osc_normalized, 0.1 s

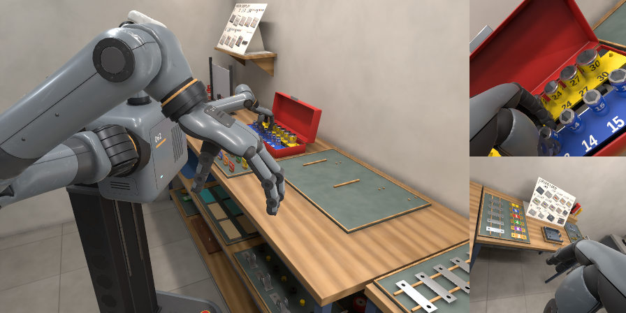R 422 -399 1198, 0 0 -100, 100 0 0, 96, tips 17 -13 122, 29 106 123, 6 107 125, -18 107 121. L 293 710 873, 0 6 -100, -81 -59 -4, 12, tips 18 -34 123, 25 -63 125, 6 -63 125, -14 -43 56. Base. Camera 530 -813 1453, -23 88 -42, 97 24 -2

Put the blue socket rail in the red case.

[0.000, 0.000, 0.000, 0.000, 0.000, 0.000, -1.00, 0.000, 0.000, 0.000, 0.000, 0.000, 0.000, 0.000, 0.000, 0.000, 0.000, 0.000, 0.000, -0.005, 0.000, 0.000, 0.000, 0.000, 0.000, 1.00, -0.012, 0.095, 0.025, 0.006, -0.056, 0.013, 0.000, -0.056, 0.019, 0.000, 0.000, 0.000, 0.000, 0.000, 0.000]
